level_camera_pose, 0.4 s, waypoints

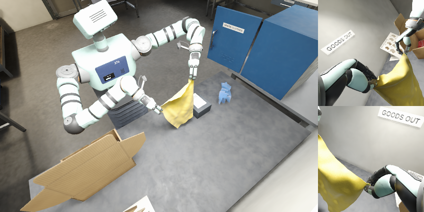R -43 632 461, 49 86 11, 50 -17 -85, 0, tips 13 36 103, 18 47 104, 4 45 104. L 117 536 575, -7 95 -31, 2 31 95, 0, tips 12 -35 103, 17 -45 104, 4 -46 104. Base. Camera 925, -6 79 61, 100 7 0
R489658365549586511550483415000t500500500i500500500m500500500 L529634394493595469502531595000t500500500i500500500m500500500 B500500500

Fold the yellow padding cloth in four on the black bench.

R485655365540592504553481417000t500503499i500498499 L529639395489595470497529596001t502495498i500505498
